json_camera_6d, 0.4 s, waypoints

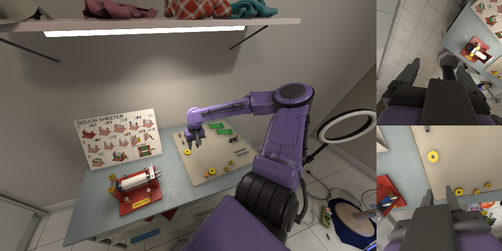R 29 114 702, -1 75 67, 94 -22 26, 34. L -559 125 223, 0 74 67, 74 -45 50, 94. Base. Head -42 42. Camera 717, 0 -74 -67
{"right": {"position": [0.029, 0.114, 0.702], "rotation": [-0.337, -0.630, 0.699, 0.941, -0.217, 0.258], "gripper": 0.034}, "left": {"position": [-0.559, 0.125, 0.223], "rotation": [-0.674, -0.493, 0.550, 0.739, -0.451, 0.501], "gripper": 0.094}, "base": [0.000, 0.000, 0.000], "head": [-0.740, 0.732]}

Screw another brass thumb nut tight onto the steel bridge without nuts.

{"right": {"position": [0.193, 0.122, 0.727], "rotation": [-0.519, -0.569, 0.638, 0.855, -0.348, 0.385], "gripper": 0.034}, "left": {"position": [-0.559, 0.125, 0.223], "rotation": [-0.674, -0.494, 0.549, 0.739, -0.451, 0.502], "gripper": 0.094}, "base": [0.000, 0.000, 0.000], "head": [-0.739, 0.732]}
